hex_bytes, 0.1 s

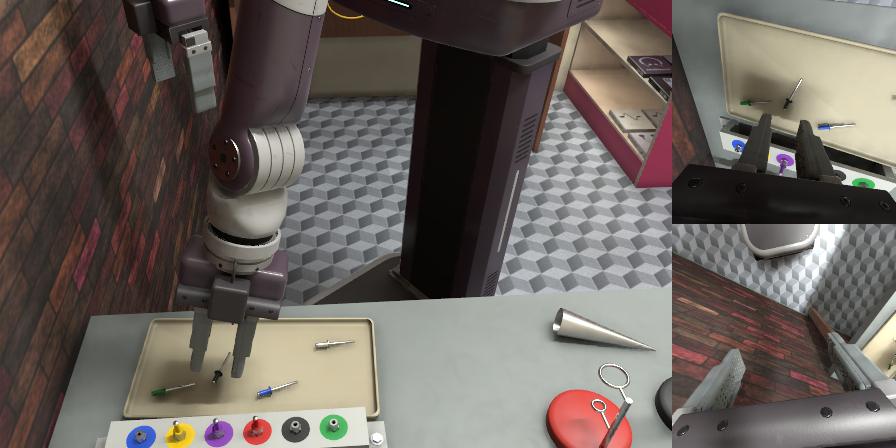R -192 346 677, 0 100 0, 64 0 -77, 94. L -117 488 368, -23 95 -23, 97 23 -1, 30. Camera 542, 0 65 76, 100 0 0

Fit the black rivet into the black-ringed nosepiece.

8008008008008008000008307FF80E7ED866842AF8
